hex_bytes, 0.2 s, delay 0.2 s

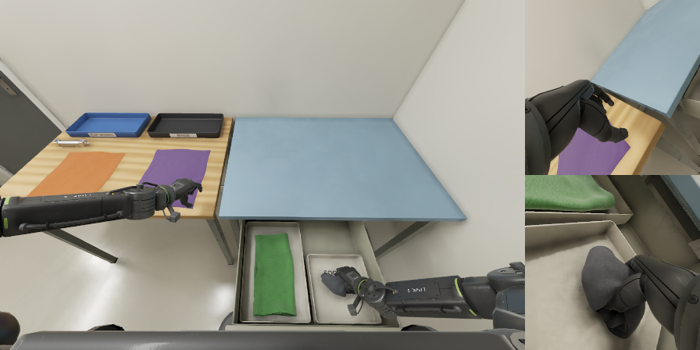R 297 812 143, 3 100 -8, -32 8 94, 24, tips 13 19 106, 18 54 107, 3 55 107, -12 51 105, -26 52 94. L -231 546 355, 9 98 19, -42 21 -88, 30, tips 12 -10 105, 13 -69 105, 6 -37 63, -8 -34 55, -18 -33 50. Base. Head 0 50. Camera 833, 0 77 64, 100 0 0

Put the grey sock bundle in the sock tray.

8008008008008008000007FE7E57F480080080080583C7E080F80C7F980481A7EF8008008008008008009FC800800800800800800800800800800800800800800800800800800800800
